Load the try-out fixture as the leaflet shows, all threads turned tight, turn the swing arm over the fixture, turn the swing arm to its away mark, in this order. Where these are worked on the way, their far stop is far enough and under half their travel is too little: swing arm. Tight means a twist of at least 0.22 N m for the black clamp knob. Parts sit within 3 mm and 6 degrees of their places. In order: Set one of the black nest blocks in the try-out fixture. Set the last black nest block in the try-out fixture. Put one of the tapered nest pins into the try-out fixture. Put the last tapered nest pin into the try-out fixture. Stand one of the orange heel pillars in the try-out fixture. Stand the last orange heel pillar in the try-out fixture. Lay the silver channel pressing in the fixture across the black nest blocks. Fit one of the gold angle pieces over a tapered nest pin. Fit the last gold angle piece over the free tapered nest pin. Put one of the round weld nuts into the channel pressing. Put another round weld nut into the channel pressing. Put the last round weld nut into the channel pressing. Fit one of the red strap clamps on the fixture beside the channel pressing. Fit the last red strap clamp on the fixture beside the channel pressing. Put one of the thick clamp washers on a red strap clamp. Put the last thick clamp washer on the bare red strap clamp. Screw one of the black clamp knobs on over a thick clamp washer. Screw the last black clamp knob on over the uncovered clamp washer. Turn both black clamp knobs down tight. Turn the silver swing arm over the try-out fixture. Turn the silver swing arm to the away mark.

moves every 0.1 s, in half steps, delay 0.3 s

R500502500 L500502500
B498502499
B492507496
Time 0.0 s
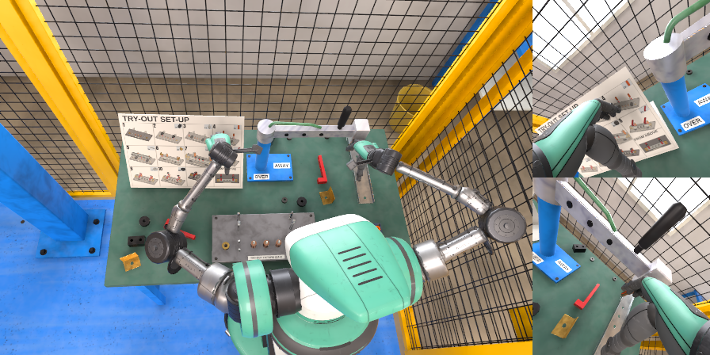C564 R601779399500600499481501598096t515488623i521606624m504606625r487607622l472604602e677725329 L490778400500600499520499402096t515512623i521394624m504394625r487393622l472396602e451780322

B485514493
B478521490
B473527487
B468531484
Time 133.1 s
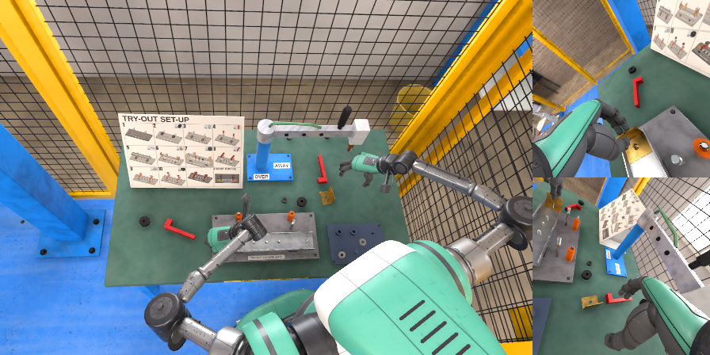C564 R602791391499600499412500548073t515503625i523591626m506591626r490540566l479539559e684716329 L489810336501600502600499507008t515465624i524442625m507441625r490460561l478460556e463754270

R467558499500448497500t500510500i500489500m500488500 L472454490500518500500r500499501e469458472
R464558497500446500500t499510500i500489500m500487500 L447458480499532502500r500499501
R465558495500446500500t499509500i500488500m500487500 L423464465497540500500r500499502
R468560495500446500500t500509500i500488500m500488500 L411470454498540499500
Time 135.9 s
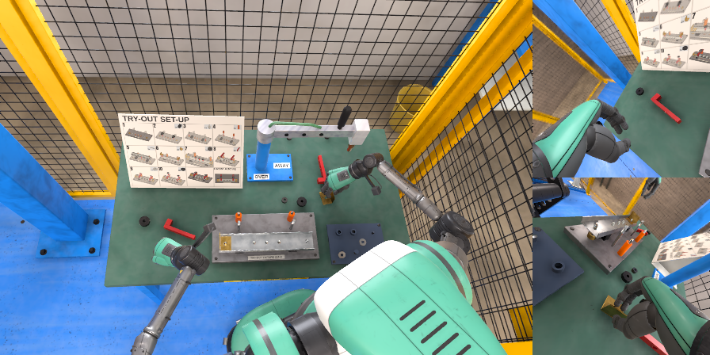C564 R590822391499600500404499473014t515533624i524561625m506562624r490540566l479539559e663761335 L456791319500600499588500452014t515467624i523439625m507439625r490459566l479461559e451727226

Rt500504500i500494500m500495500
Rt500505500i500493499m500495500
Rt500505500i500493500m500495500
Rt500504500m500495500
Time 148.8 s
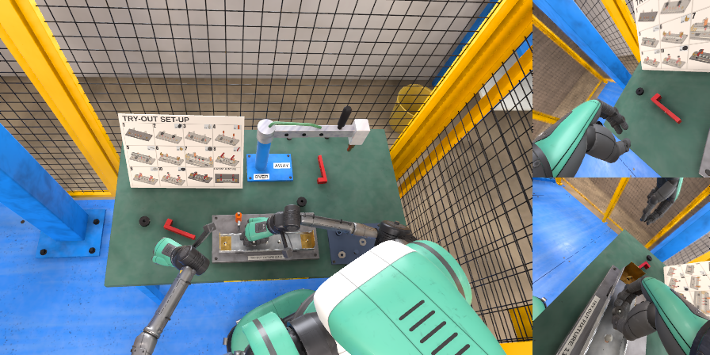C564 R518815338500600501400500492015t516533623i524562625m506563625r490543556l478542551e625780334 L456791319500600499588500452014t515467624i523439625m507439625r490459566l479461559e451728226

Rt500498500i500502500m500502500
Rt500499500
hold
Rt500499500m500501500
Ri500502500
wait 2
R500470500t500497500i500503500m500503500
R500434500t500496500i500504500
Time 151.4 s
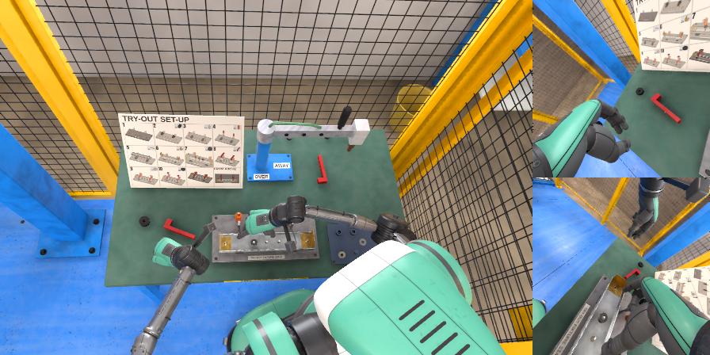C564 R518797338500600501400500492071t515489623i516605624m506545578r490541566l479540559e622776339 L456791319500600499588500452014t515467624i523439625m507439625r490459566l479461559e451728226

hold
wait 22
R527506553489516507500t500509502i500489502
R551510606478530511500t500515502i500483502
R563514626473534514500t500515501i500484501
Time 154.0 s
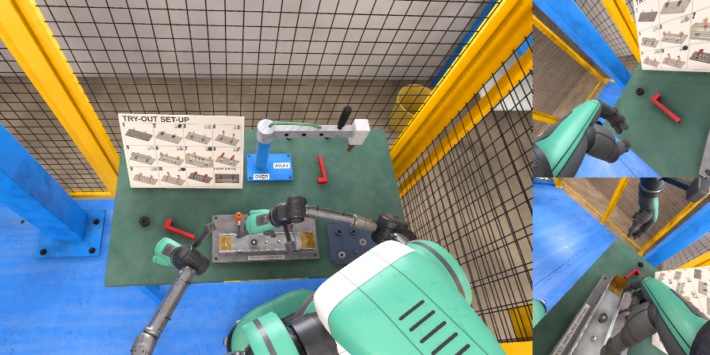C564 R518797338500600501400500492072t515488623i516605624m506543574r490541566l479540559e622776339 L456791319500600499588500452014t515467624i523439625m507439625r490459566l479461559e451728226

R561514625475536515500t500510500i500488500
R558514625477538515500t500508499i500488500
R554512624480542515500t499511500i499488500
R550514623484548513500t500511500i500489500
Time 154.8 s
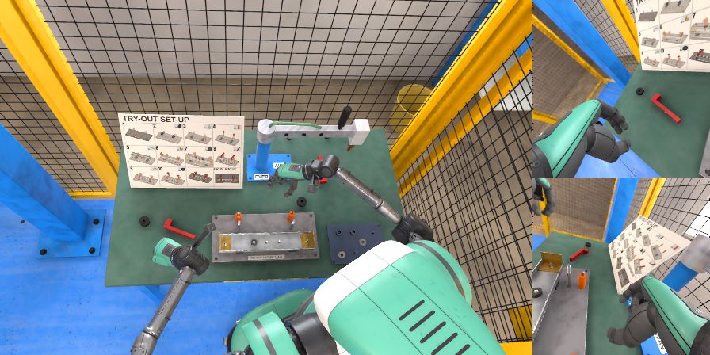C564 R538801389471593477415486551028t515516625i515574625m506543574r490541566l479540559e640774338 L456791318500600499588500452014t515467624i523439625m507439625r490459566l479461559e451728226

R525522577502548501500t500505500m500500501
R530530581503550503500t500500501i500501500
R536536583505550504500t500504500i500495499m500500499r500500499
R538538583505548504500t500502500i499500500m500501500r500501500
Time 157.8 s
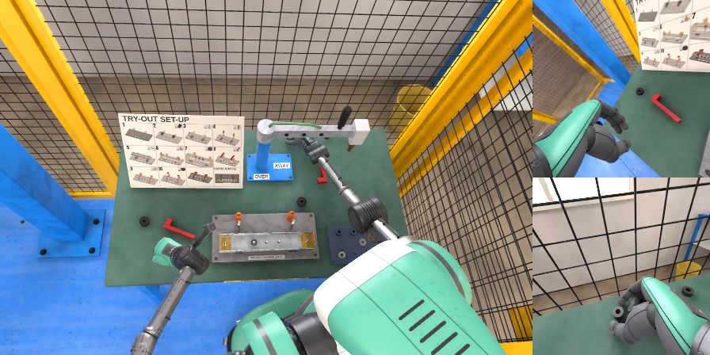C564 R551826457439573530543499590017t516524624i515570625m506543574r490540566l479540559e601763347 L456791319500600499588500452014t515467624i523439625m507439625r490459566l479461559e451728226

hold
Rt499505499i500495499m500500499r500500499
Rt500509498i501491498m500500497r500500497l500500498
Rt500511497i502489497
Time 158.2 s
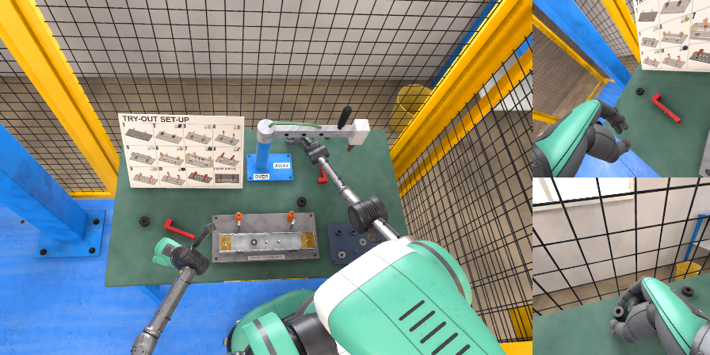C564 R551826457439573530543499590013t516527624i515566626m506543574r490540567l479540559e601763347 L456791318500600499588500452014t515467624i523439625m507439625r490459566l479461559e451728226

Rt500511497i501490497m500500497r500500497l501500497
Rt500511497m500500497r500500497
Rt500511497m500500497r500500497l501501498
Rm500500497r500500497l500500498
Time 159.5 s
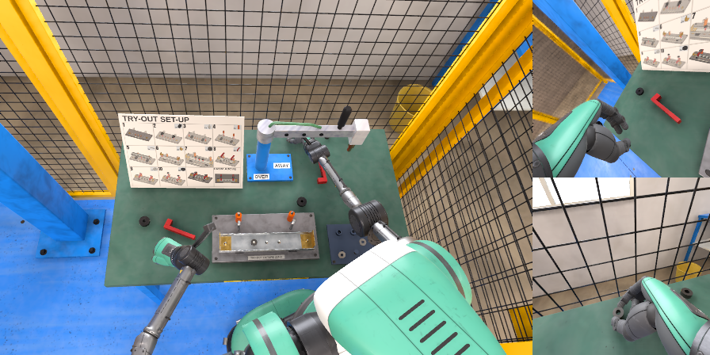C564 R551825456438573530542498591008t515531624i515562625m507544565r490541557l478541552e603768344 L456791319500600499588499452014t515467624i523439625m507439625r490459566l479461559e451728226

R475482426521460506500t501507498i501492498m500500501e595528472
R473480419519456508500t501508498i501491497m500500499r500500499e608506490
R474480409515454507500t501509498i501490497l500500499e614486505
R474476399509452505500t502510497i502490497e617462521
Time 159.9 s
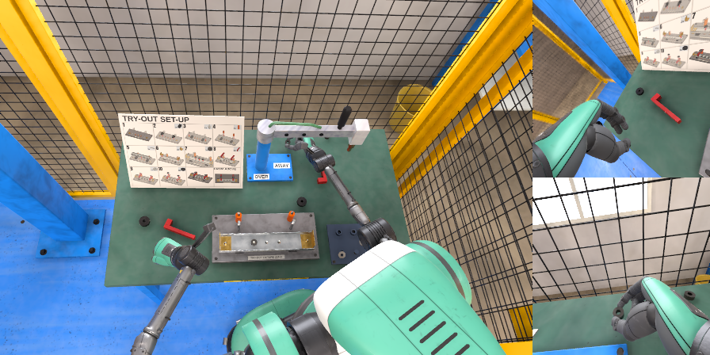C564 R548820445432568526524487596008t515531624i516563625m507544565r490543558l478541552e614780334 L456791319500600499588499452014t515467624i523439625m507439625r490459566l479461559e451728226

R475474392506450502500t502511497m500501499e611438538
R482480405502456501500r499501499e587426548
R489484424498464499500t501510497i501490497l501501499e562426548
R491482436500470497500e544426544
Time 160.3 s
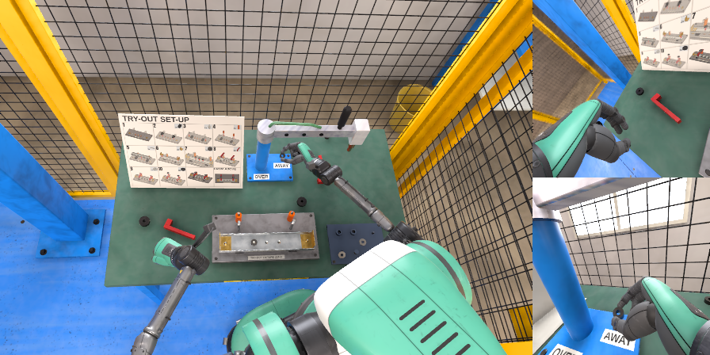C564 R541815421423564506488475596008t516531624i516563625m507544564r490542557l478541552e642775335 L456791319500600499588499452014t515467624i523439625m507439625r490459566l479461559e451728226

R490484443500474497500e530444532
R491484451498474499500e516478508
R487484456499474502500
R486482457500476503500t501508498i501492498
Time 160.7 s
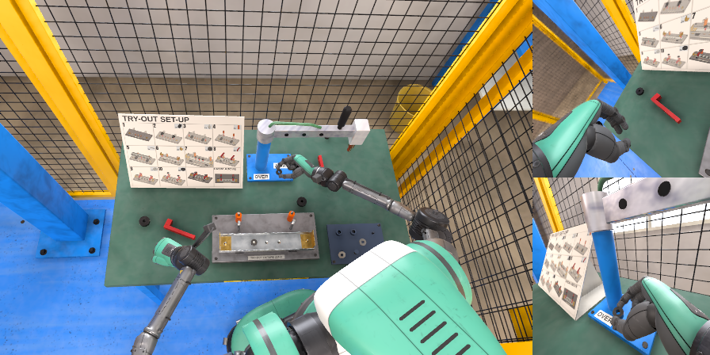C564 R539812405425565489466475591008t516531624i516563625m507545563r490543556l478542551e650765342 L456791319500600499588500452014t515467624i523439625m507439625r490459566l479461559e451728226

R488488457499476502500t501507498i501493498
R482486446495466503500t501508498i501491498
R473484426491450505500t501505499i500495499l500499501
R476480409490444500500t501506499i500493498m500499501r500500501
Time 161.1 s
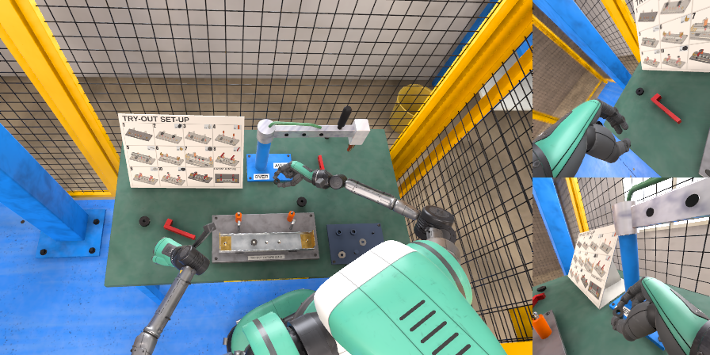C564 R536808392428564474448475582008t516531624i516563625m507545563r490543556l478542551e653765340 L456791319500600499588500452014t515467624i523439625m507439625r490459566l479461559e451728226

R489480396491444492500t501507498i501492497
R501484388495448483500t501509498i501491497m499500500
R511488385502452476500t501510497i501490497m500500499r500500499
R517498390506458474500t501511497l500501499
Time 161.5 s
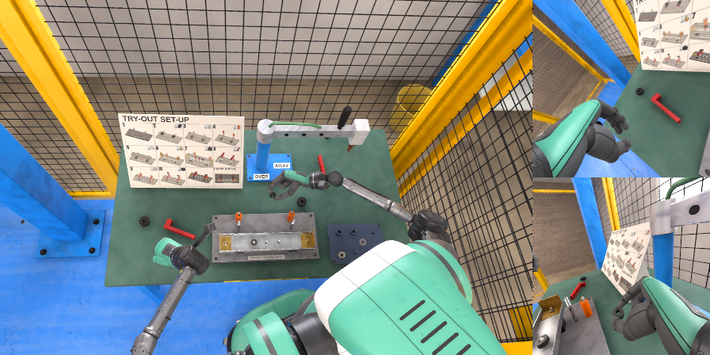C564 R533804377439562450425478563009t516531624i515563625m507545563r490543556l478541551e649768339 L456791319500600499588500452014t515467624i523439625m507439625r490459566l479461559e451728226

R518510399509462474500e502474520
R513526423508472481500e496486515
R507542459504484488500
R503540484
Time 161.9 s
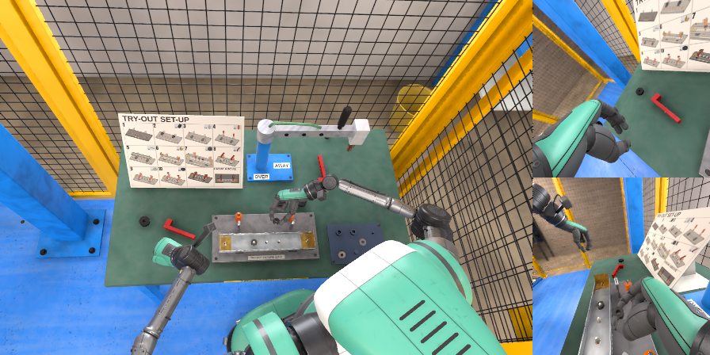C564 R537802348475570433404493529008t516531624i515563625m507545563r490543556l478542551e650762344 L456791319500600499588500452014t515467624i523439625m507439625r490459566l479461559e451727226

R501520496501498498500t501506498i501493498
R501508498t500503499i500496499m500500501r500500501l501499501
Rm500500502r500499502l501499502
Rm500500503
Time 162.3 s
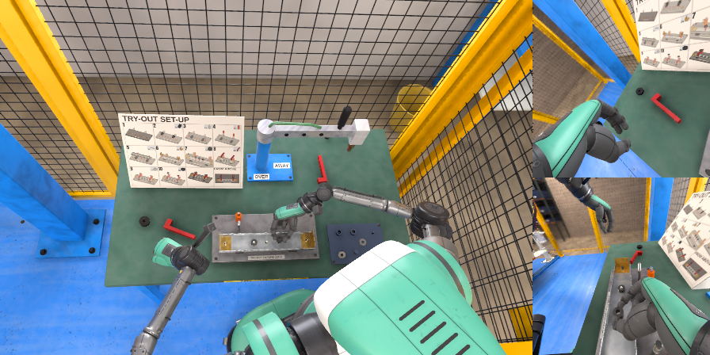C564 R539809340487574434402499518008t516531624i515563625m507545563r490543556l478542551e649763344 L456791319500600499588500452014t515467624i523439625m507439625r490459566l479461559e451728226

Rt501505499r500499502l501499502
hold
hold
hold
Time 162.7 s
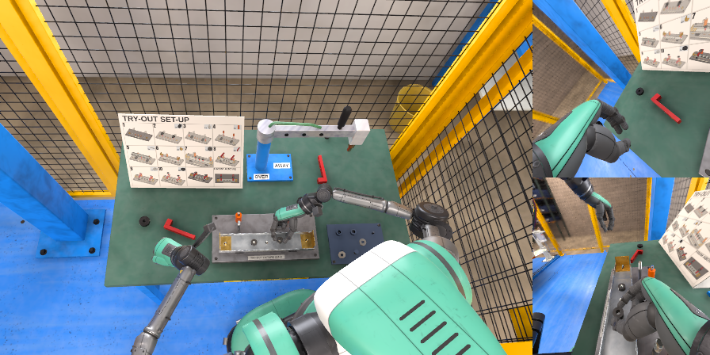C564 R539809340488574434402499518009t516530624i515563625m507544564r490542558l478541552e649763344 L456791319500600499588500452014t515467624i523439625m507439625r490459566l479461559e451728226

hold
R500506503503500500500
R500510503t500504499m500500501
R502512501503500500500
R502512501
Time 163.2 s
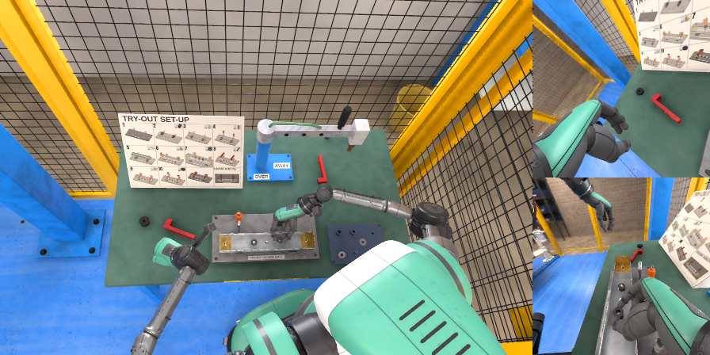C564 R539810340488574434402499518009t516531624i515563625m507544565r490542559l478540553e649763344 L456791319500600499588500452014t515467624i523439625m507439625r490459566l479461559e451728226

R500512500
R500512500
R500510500
hold
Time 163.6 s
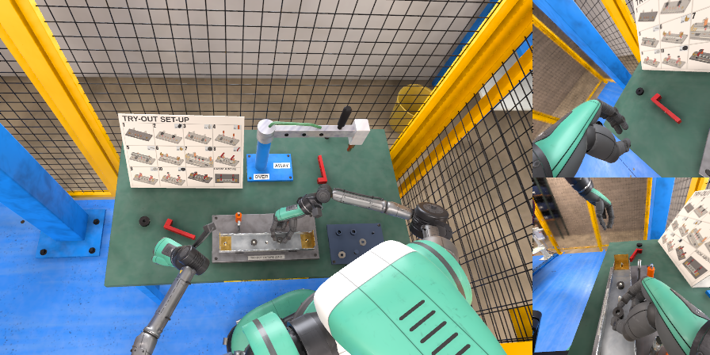C564 R539811340488575436402499518009t516531624i515563625m507544566r490542559l478540553e649764344 L456791319500600499588500452014t515467624i523439625m507439625r490459566l479461559e451728226

hold
hold
R500506500
R500512500
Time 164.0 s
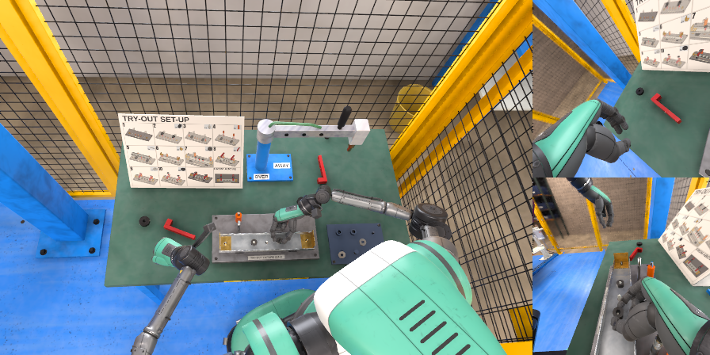C564 R539813340488575435402499518009t516531624i515563625m507544566r490542559l478540553e648764343 L456791319500600499588500452014t515467624i523439625m507439625r490459566l479461559e451728226

R500514500
R500512500t500503499i501497499
R500508500t500501500i500499500
Rt500499500i500501500
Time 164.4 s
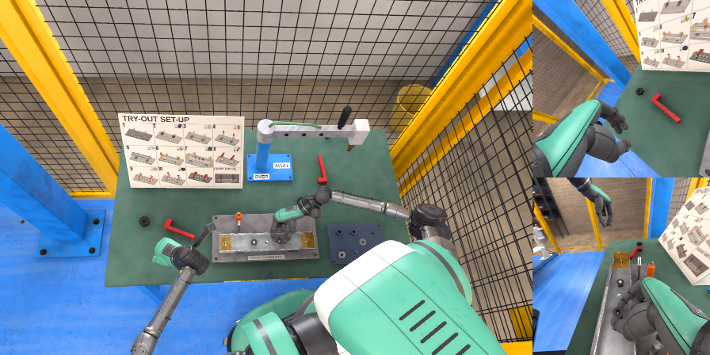C564 R539814340488575435402499518009t516531624i515563625m507544566r490542559l478540553e648765343 L456791319500600499588500452014t515467624i523439625m507439625r490459566l479461559e451728226

Rt500499500
Rt500498500i500502500
Rt500497500i500503500
Rt500497500i500504500
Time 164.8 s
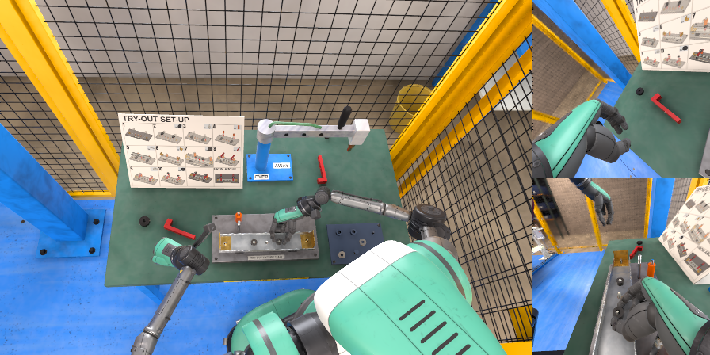C564 R539815340488575435402499518010t516530624i515564625m507544566r490542559l478540553e648765343 L456791319500600499588500452014t515467624i523439625m507439625r490459566l479461559e451728226

Rt500497500
Ri499503500
Rt499498500
Ri499502500
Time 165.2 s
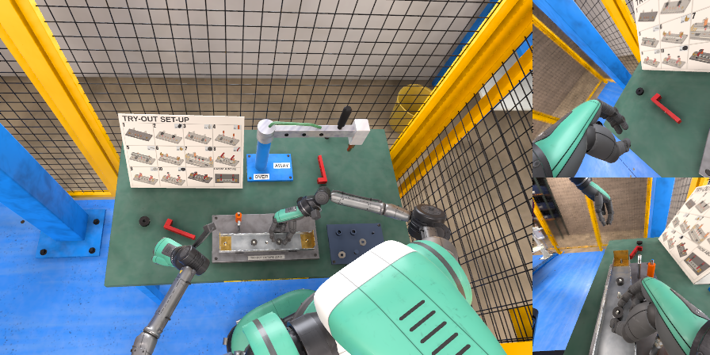C564 R539815340488575435402499518014t516527624i516567625m507544566r490542559l478540553e648765343 L456791319500600499588500452014t515467624i523439625m507439625r490459566l479461559e451728226

Rt499500500
Rt500501500
R500498500t500497500i500505500m500500502r500500502l500500502
R502468504500502500500t499495500i500506501m500498504r500500503l500499504
R504434511500506503500t499496500i500504500m499499505r500501503
R512426533501522508500i500500501m499500505r500500502l501499504
R524436556501538514500i500499500r500500502l501500502
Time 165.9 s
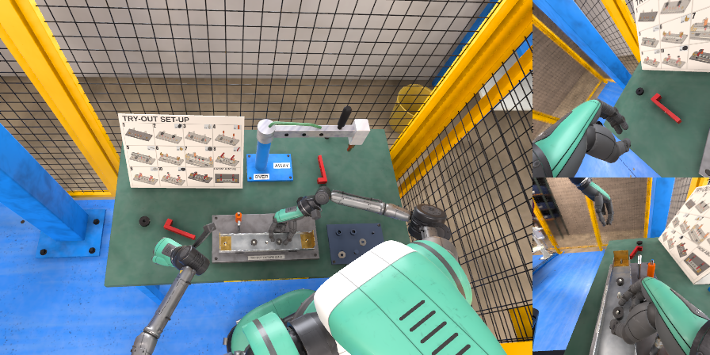C564 R539814340488575435402499518019t516524624i515571625m507544567r490542560l478540555e648765343 L456791319500600499588500452014t515467624i523439625m507439625r490459566l479461559e451728226

R533458573503552518500m500500502
R536480579505560519500r500500502l500500501e570458474
R534496572505558517500m500500501r500499501
R529502562506552512500r500499501
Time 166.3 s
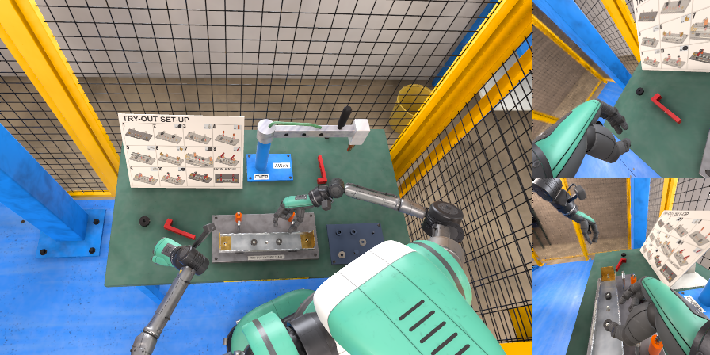C564 R543799352464574443410490543022t515521624i515573626m506543573r490542563l479539559e661757341 L456791319500600499588500452014t515467624i523439625m507439625r490459566l479461559e451728226

R525504551505546509500r500499501
R521504540502540507500e521510468
R519504534502538504500r500499501e513544449
R521508535503538503500
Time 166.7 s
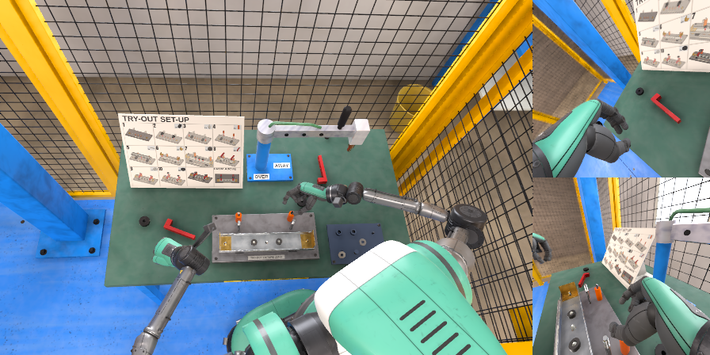C564 R548798367439571466436480574022t515521624i515573625m506543574r490541565l478539560e671750337 L456791319500600499588500452014t515467624i523439625m507439625r490459566l479461559e451728226

R524514543505546504500
R530520555505558504500
R537534566507568503500
R539546573512570502500
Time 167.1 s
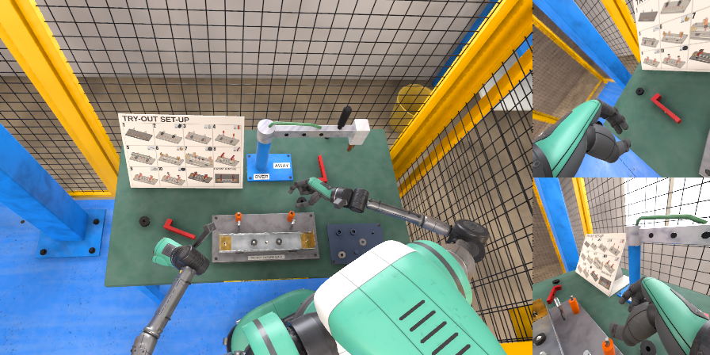C564 R551798375430569483457478587022t515521624i515573625m506543574r490540566l478539560e673758328 L456791319500600499588500452014t515467624i523439625m507439625r490459566l479461559e451728226

R536556579514568499500e357600378
R531564582517566495500e344572409
R529566585518564494500e344546448
R531562592515562494500e352528488
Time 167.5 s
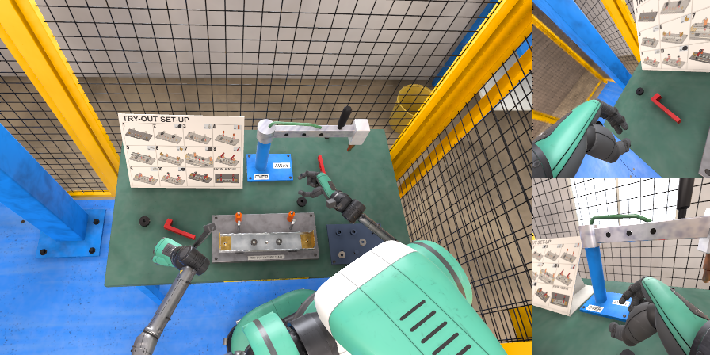C564 R558804391428566522502470596022t515521624i515573625m506543574r490540566l478539560e659782303 L456791318500600499588500452014t515467624i523439625m507439625r490459566l479461559e451728226

R529558594509560495500e381510529
R528546590503556497500e424498567
R531532585498550499500e459488588
R536522579495544503500e475482591
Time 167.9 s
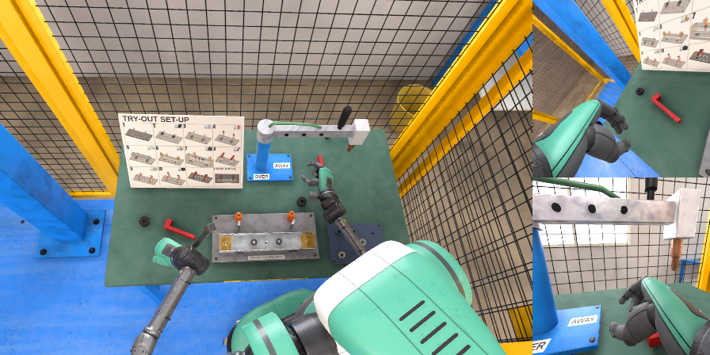C564 R565815413449563558543460581022t515521624i515573625m506543574r490540566l478539560e628793292 L456791319500600499588500452014t515467624i523439625m507439625r490459566l479461559e451728226

R537514574491538508500e481476587
R538508570486534511500e483470584
R541502570483534515500e487464585
R543496571482532519500e492458586
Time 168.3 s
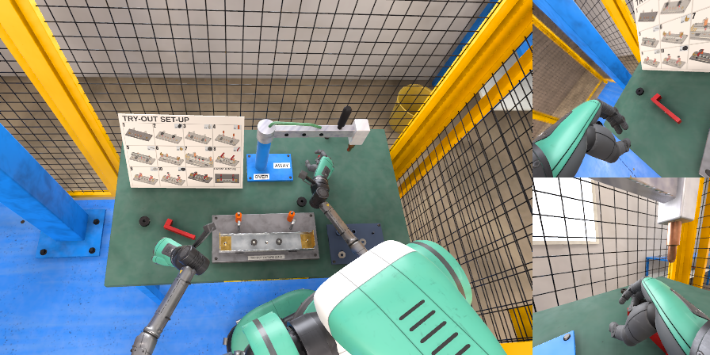C564 R573821432471564571569462562022t515521624i515573625m506543574r490540566l478539560e617791309 L456791319500600499588500452014t515467624i523439625m507439625r490459566l479461559e451728226

R546492571481530523500e496450584
R548488568483528527500e497444577
R546490558484524526500e491448565
R532502539488518518500
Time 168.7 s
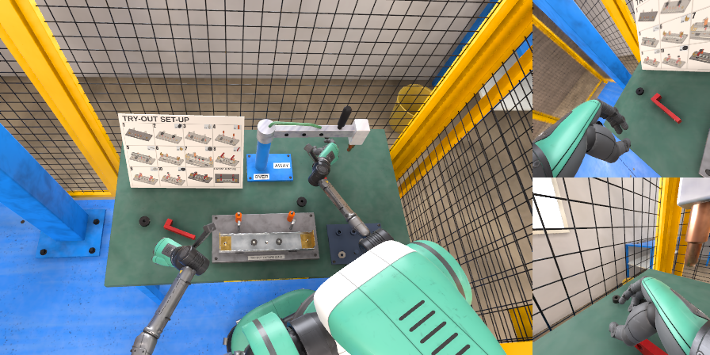C564 R582821448479569569586479547022t515521624i515573625m506543574r490540566l478539560e614783327 L456791319500600499588500452014t515467624i523439625m507439625r490459566l479461559e451728226

R519508524493510512500
R508506512497504507500
hold
hold
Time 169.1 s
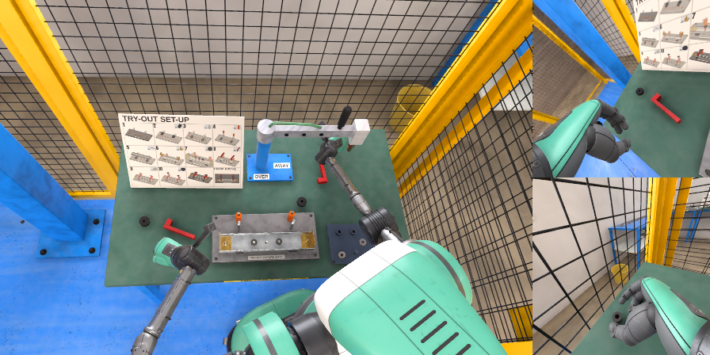C564 R591820459478573565594498534022t515521624i515573625m506543574r490540566l478539560e612773341 L456791319500600499588500452014t515467624i523439625m507439625r490459566l479461559e451727226

R500504500
hold
hold
hold
R499520502
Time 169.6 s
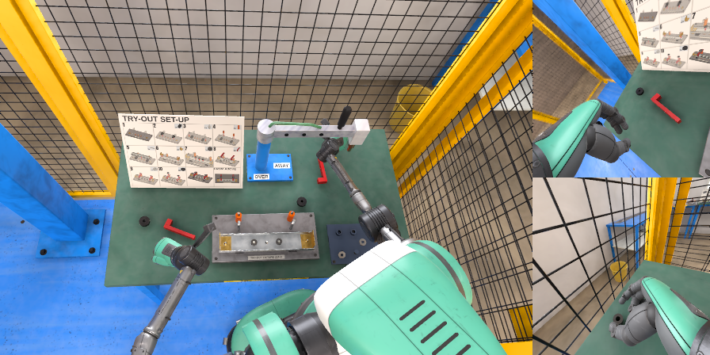C564 R591821460477573564594501533022t515521624i515573625m506543574r490540566l478539560e611771343 L456791319500600499588500452014t515467624i523439625m507439625r490459566l479461559e451727226

R496538502t500502500i500498500
R496536502t500503500i500496499
R497524500497500500500t500501500i500498500
R498514499t500502500i500497500
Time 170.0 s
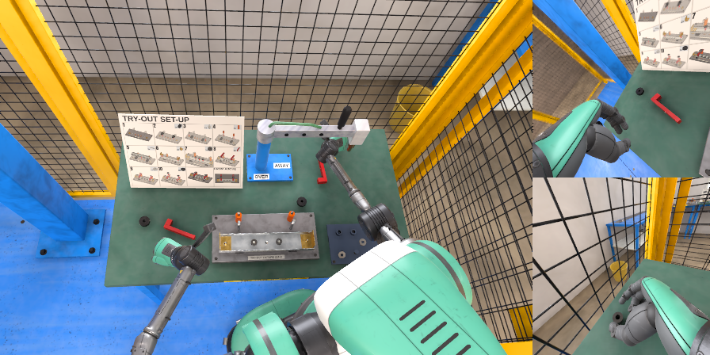C564 R591823460477573565594500533022t515521624i515573625m506543574r490540566l478539560e611770344 L456791318500600499588500452014t515467624i523439625m507439625r490459566l479461559e451727226

R499506502500500500500t500506499i501493499m500500498r500500498l500501498
Rt500510498i501489498m500500497r500500497l501500497
Rt500510498i501490498m500500497l501501497
Rt500508499i501493499m500500497r500500497l501501497
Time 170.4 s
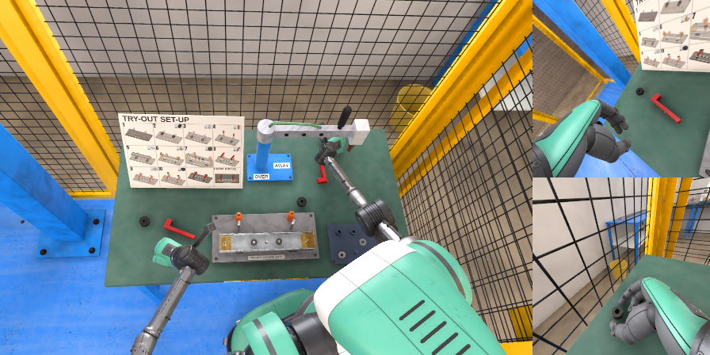C564 R591827460477573564594501533018t516524624i515571625m506543574r490540566l478539560e608767346 L456791319500600499588500452014t515467624i523439625m507439625r490459566l479461559e451727226

Rt499503500i500497500m500500497r500500497
Rt499500500i500499500m500500497l500500498
Rm500500497r500501498l500500498
Rt499502500i500497500m500501498
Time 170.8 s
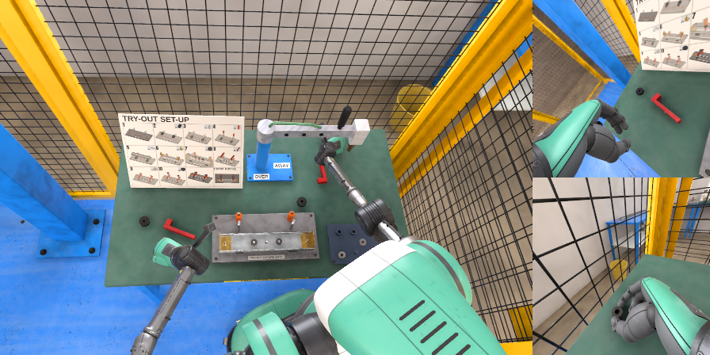C564 R591827460477573564594501533008t516530623i516563625m506543569r490540561l479540555e608767346 L456791319500600499588500452014t515467624i523439625m507439625r490459566l479461559e451727226

R500504500
Rt499504500i500496499r500501499
Rt499505499i500495498l500501499
Rt500507498i501493498m500500499r500501498
R500498503t500508498i501492498m500501498l500501498
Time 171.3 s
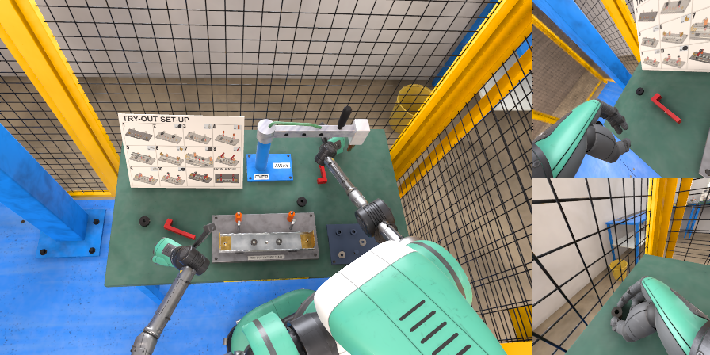C564 R591827460477573564594501533009t516530624i516563625m506544566r490541560l479540553e608767346 L456791319500600499588500452014t515467624i523439625m507439625r490459566l479461559e451727226

R500492500t499509498r500501498
R497484495503496497500t499505499i500495499m500501498
R491480482505490494500t500502499i500498499m500499500
R482482462509480492500i501497499m500499501r499500501l500500501
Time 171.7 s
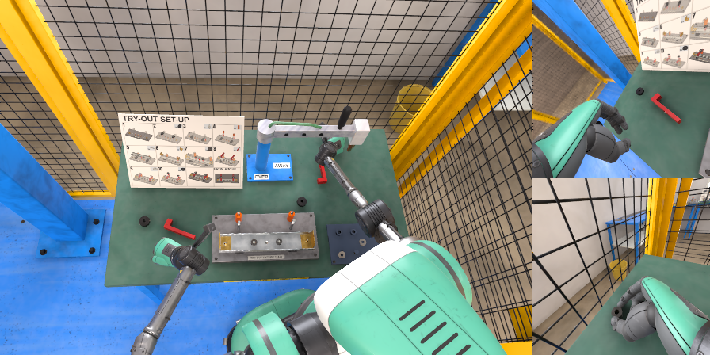C564 R591827460477574564594501533008t516531624i516563625m506545565r490542558l478541552e608767346 L456791319500600499588500452014t515467624i523439625m507439625r490459566l479461559e451728226

R476484444513474490500i501497499m500499502
R473486434514470489500t501504499i501496499
R471486435514468489500t501506499i500495499
R468486435513466490500i500493498m500501499r500500499e565528445
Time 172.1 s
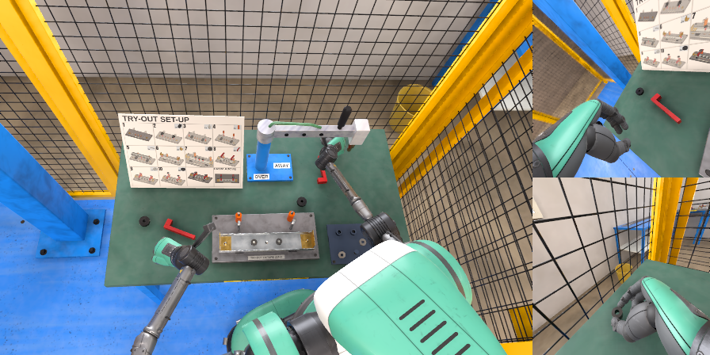C564 R587822452473571565589493545009t515530624i516563625m506544565r490542558l478542552e617779334 L456791319500600499588499452014t515467624i523439625m507439625r490459566l479461559e451728226

R465486435513466493500t501507499i501492498m500501498l501500499
R464484430512464494500t501508498i501491497r500501498
R461482424512460494500l500500499
R456474415511454496500t501510497i501491497m500500499e580496459
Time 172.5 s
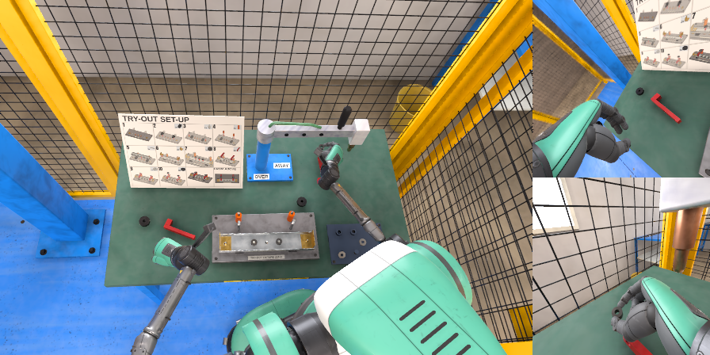C564 R581819439464568564577482561008t516530624i515563625m506544565r490542558l478542552e627785324 L456791319500600499588499452014t515467624i523439625m507439625r490459566l479461559e451728226

R449468407508448499500e588482468
R445464403503446500500e588470484
R441460405500444500500e583458503
R438458408496442499500e577448526
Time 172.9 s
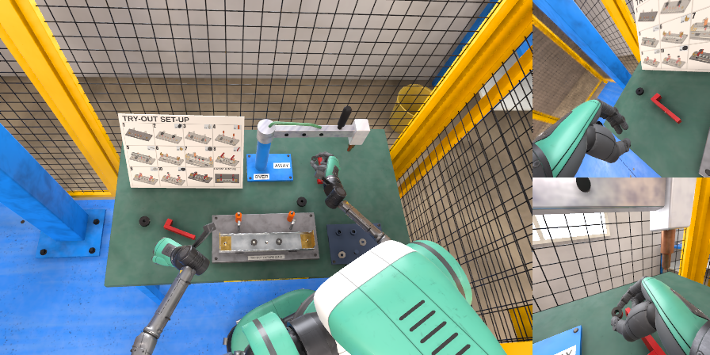C564 R572814421448564556554474580008t516531624i515562624m506545563r490543556l478542551e642787314 L456791319500600499588499452014t515467624i523439625m507439625r490459566l479461559e451728226

R437456410491442498500e569436548
R433456412490438497500e557426567
R432458416491434498500e539420578
R435464424494434498500e523418583
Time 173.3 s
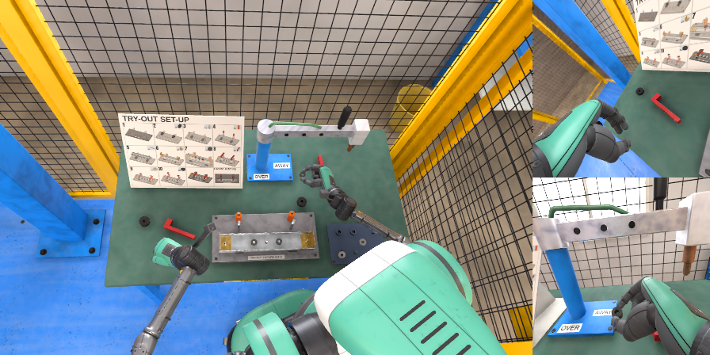C564 R559805398431565530517474595008t516531624i515562624m506545563r490543556l478542551e659779314 L456791318500600499588500452014t515467624i523439625m507439625r490459566l479461559e451728226

R439472432497436497500e506418585
R450480444498442499500e495426576
R461488456499448502500e487434567
R468492461499454502500e481438562
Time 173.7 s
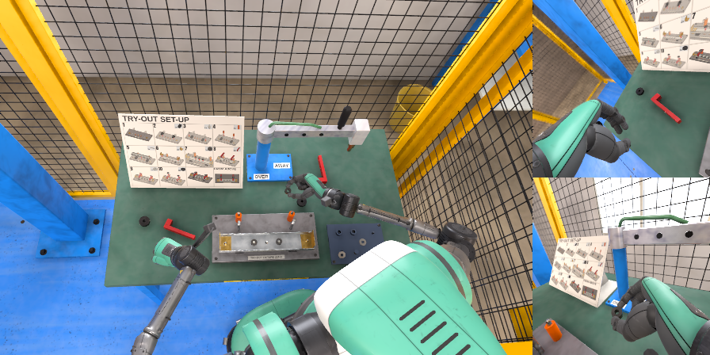C564 R545797378427568493471479593008t516531624i515562624m506545563r490543556l478542551e667764328 L456791319500600499588500452014t515467624i523439625m507439625r490459566l479461559e451728226

R475494467498462499500e476438555
R482500475498468496500e474442548
R484504479499470494500e473460537
R483506473498468493500e475494521
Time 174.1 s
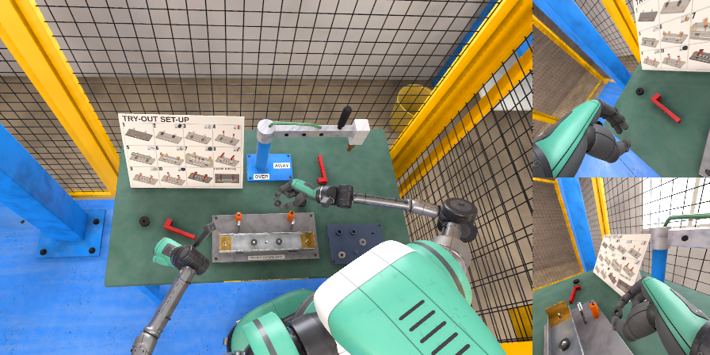C564 R537794366435568466439480576008t516531624i515562624m506545563r490543556l478542551e664751342 L456791319500600499588500452014t515467624i523439625m507439625r490459566l479461559e451728226

R477510455496458489500t500508498i501492498
R472518436495446483500t500507499i501493499
R471532428496444479500t500505499i501494499
R473548432499450479500t500507498i501493498
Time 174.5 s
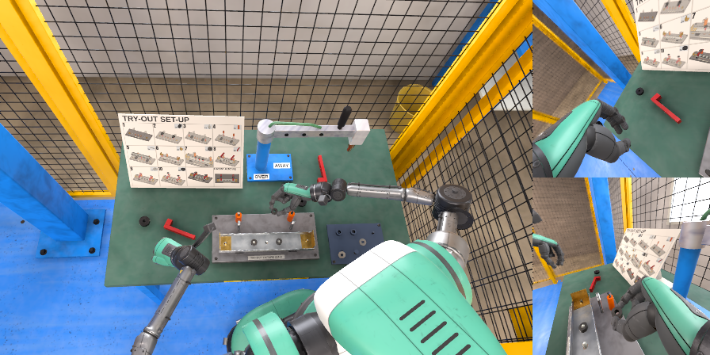C564 R533796357453571448418486555008t516531624i515562624m506545563r490543556l478542551e656746351 L456791319500600499588499452014t515467624i523439625m507439625r490459566l479461559e451728226

R484562453500466484500t501508498i502492498
R493564477499482492500t501509497i501491497
R500544490t501508498i501492498
R501518498t501509497i501491497
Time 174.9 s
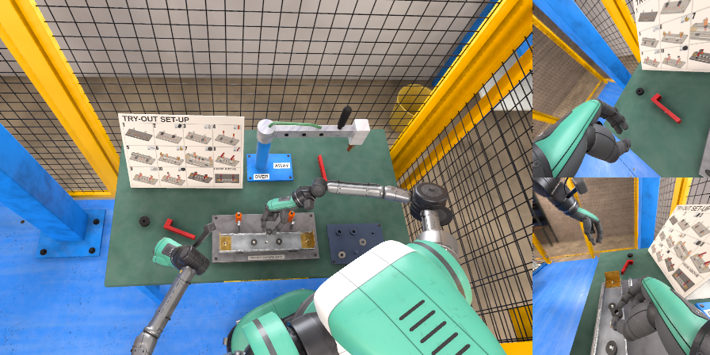C564 R529803343482574436403498524008t515531624i515563625m506545563r490543556l478542551e644751354 L456791319500600499588500452014t515467624i523439625m507439625r490459566l479461559e451728226

Rt501508498i501492498
Rt501504499i501495499
Rt501503499i501497499m500500502r500499501l501500501
Ri501496499m500499503r500499502l501499502
